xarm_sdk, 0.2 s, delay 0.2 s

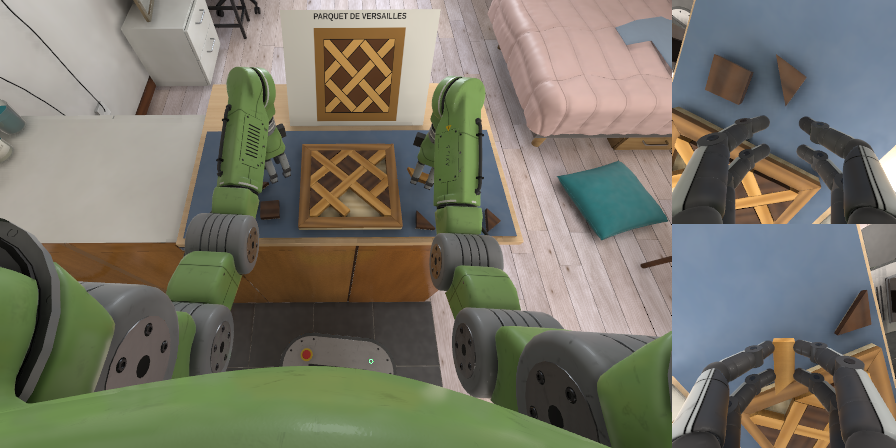R 580 -180 74, 1 0 -100, -94 33 -1, 19, tips 18 -17 146, 18 18 147, -18 18 146, -18 -18 146. L 566 215 71, -2 -1 -100, 81 58 -2, 32, tips 18 24 147, 18 -24 147, -18 -24 147, -18 24 147. Base. Head 5 64. Camera 96 6 751, 43 4 -90, 9 -100 0
right.set_servo_cartesian([579.9, -179.9, 74.2, -179.7, 0.0, -109.1])
right.set_gripper_position(130)
right.move_thumb(18.5, -17.3, 146.2)
right.move_index(18.4, 18.0, 146.5)
right.move_middle(-18.4, 18.0, 146.2)
right.move_ring(-18.4, -17.6, 146.3)
left.set_servo_cartesian([565.9, 215.2, 71.1, -178.8, -0.3, 125.5])
left.set_gripper_position(215)
left.move_thumb(18.4, 23.8, 146.6)
left.move_index(18.4, -24.1, 147.0)
left.move_middle(-18.4, -24.0, 146.7)
left.move_ring(-18.4, 23.6, 146.7)
base.move(0.0, 0.0, 0.0)
head.move(5.4, 64.3)

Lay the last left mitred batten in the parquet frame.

right.set_servo_cartesian([530.4, -94.8, 73.1, -180.0, -0.2, -71.8])
right.set_gripper_position(30)
right.move_thumb(18.6, -8.5, 142.8)
right.move_index(18.4, 4.4, 141.2)
right.move_middle(-18.4, 6.0, 142.0)
right.move_ring(-18.4, -5.4, 142.0)
left.set_servo_cartesian([534.9, 261.4, 60.9, -179.9, 0.1, 135.6])
left.set_gripper_position(216)
left.move_thumb(18.4, 23.5, 146.5)
left.move_middle(-18.4, -24.5, 146.7)
left.move_ring(-18.4, 23.7, 146.6)
base.move(0.1, 0.0, 0.0)
